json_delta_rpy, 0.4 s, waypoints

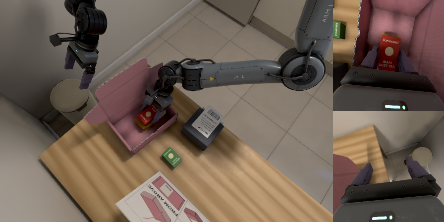R 428 -295 971, 53 -25 -81, -42 -91 0, 94. L 393 -28 838, 45 -18 -88, -38 -92 0, 58. Base. Camera 658 149 1595, -37 -15 -92, -44 90 3

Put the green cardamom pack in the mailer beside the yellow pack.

{"right": {"position": {"x": 0.0, "y": -0.1, "z": 0.1}}, "left": {"position": {"x": -3.4, "y": 0.8, "z": 12.2}, "grip": 0.63}, "base": {"forward": 0.0, "left": 0.2, "turn_left": 0.0}}
